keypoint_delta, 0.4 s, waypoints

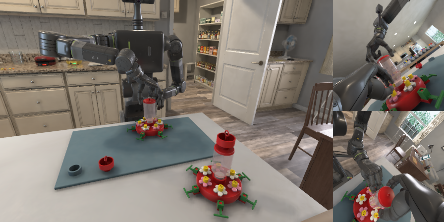R -79 288 795, -1 100 0, 89 1 45, 67, tips 15 6 124, 24 87 125, 6 88 125, -10 40 66, -21 39 60. L -62 380 842, 1 56 -83, -1 83 56, 2, tips 15 -39 124, 24 -56 125, 6 -56 125, -10 -40 66, -21 -39 59. Base. Camera 462, 1 39 92, 100 -2 0

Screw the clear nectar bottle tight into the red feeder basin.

R500501500563500453442499546t500500500i500501500m500500500l501500500 L501508499499530521500478484t499532503i500501500m500500500r500500499l500500500 B500500500
